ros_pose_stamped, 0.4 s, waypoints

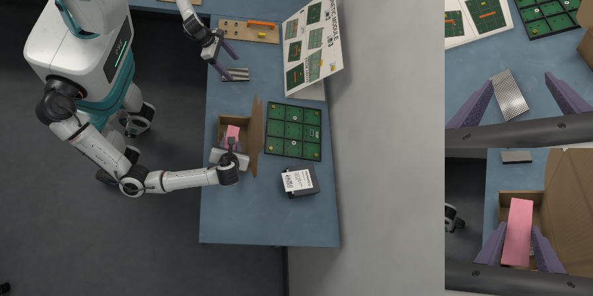R 567 -104 146, -2 67 -74, 100 2 0, 46. L 499 246 114, 69 -1 -72, -1 -100 0, 96. Base. Camera 506 -547 1259, 3 35 -94, 96 24 12
right_pose: {position: {x: 0.5675, y: -0.1041, z: 0.1463}, orientation: {x: -0.653, y: -0.666, z: -0.251, w: 0.259}}
right_gripper: {position: 0.0456}
left_pose: {position: {x: 0.4985, y: 0.2465, z: 0.1143}, orientation: {x: 0.928, y: -0.005, z: 0.373, w: 0.005}}
left_gripper: {position: 0.0963}
base: {forward: 0.0000, left: 0.0000, turn_left: 0.000}

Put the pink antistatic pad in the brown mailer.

right_pose: {position: {x: 0.5642, y: -0.0750, z: 0.1238}, orientation: {x: -0.598, y: -0.716, z: -0.230, w: 0.278}}
right_gripper: {position: 0.0439}
left_pose: {position: {x: 0.4943, y: 0.2830, z: 0.0810}, orientation: {x: 0.925, y: 0.063, z: 0.374, w: -0.023}}
base: {forward: 0.0001, left: 0.0000, turn_left: 0.000}
